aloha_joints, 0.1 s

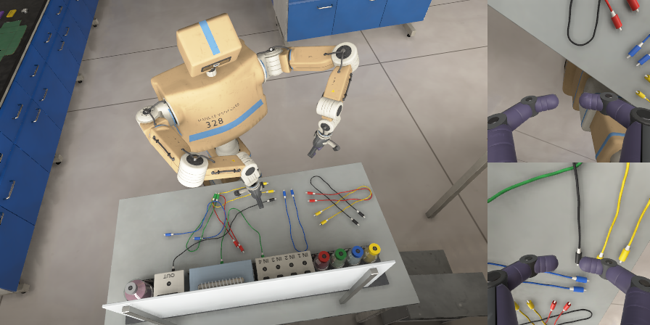R joints 94 -2 -118 90 -55 0 20, 358 -30 93, 4 13 -99, -95 30 0, 22, tips 0 -20 130, 0 19 131. L joints 113 40 -127 111 -64 16 -98, 337 296 171, -13 -3 -99, 24 -97 0, 21, tips 0 19 130, 0 -19 131. Torso joints 570. Base. Camera 904 -319 1312, -51 23 -83, 52 85 -9
[1.972, 0.690, -2.215, 1.940, -1.123, 0.277, -1.717, 0.17, 0.000, 0.019, 0.130, 0.000, -0.019, 0.131, 1.640, -0.028, -2.052, 1.579, -0.956, 0.008, 0.347, 0.18, 0.000, -0.020, 0.130, 0.000, 0.019, 0.131, 0.570, 0.000, 0.000, 0.000]

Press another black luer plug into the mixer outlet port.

[1.973, 0.678, -2.209, 1.944, -1.125, 0.278, -1.701, 0.17, 0.000, 0.020, 0.130, 0.000, -0.019, 0.131, 1.641, -0.014, -2.053, 1.595, -0.952, 0.001, 0.346, 0.17, 0.000, -0.020, 0.130, 0.000, 0.019, 0.131, 0.570, 0.000, 0.036, 0.058]
